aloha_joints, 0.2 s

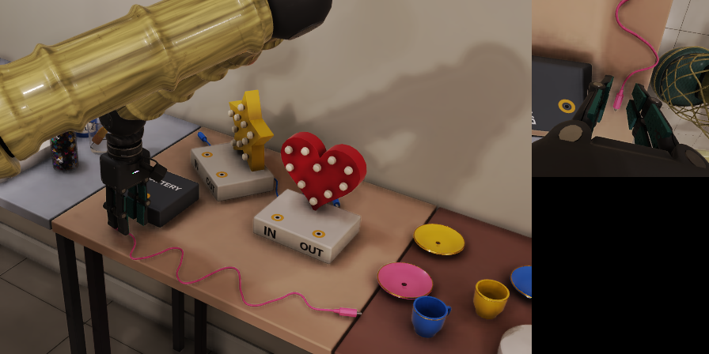R joints 116 40 37 123 -91 -49 1, 592 -191 43, 1 2 -100, -96 29 0, 35. Torso joints 659. Camera -335 -832 819, 80 31 -52, 39 -92 5
[2.027, 0.704, 0.651, 2.148, -1.591, -0.856, 0.017, 0.31, 0.659]

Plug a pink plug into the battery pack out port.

[2.013, 0.703, 0.651, 2.145, -1.605, -0.850, 0.012, 0.31, 0.659]
